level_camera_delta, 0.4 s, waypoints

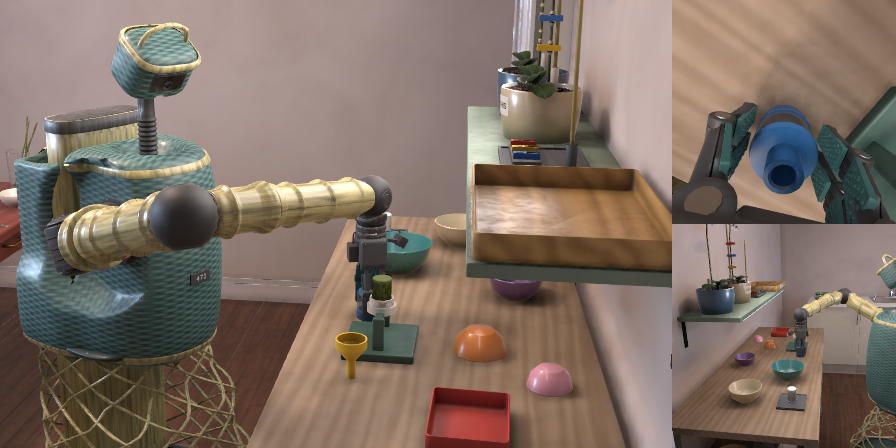R 76 722 1839, 1 100 0, 15 0 -99, 67. Camera 758, 0 29 96, 100 0 0

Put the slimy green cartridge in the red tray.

R500497500500500500508
